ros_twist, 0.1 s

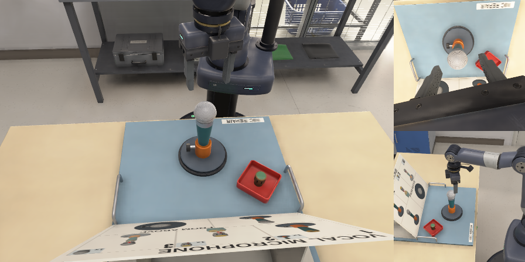R 503 -39 254, 0 0 -100, -44 90 0, 70. Camera 957 -11 606, -66 -7 -75, -13 99 2

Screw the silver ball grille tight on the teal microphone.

twist: {linear: {x: -0.162, y: 0.011, z: 0.077}, angular: {x: 0.00, y: 0.00, z: 0.00}}
gripper: {position: 0.070}
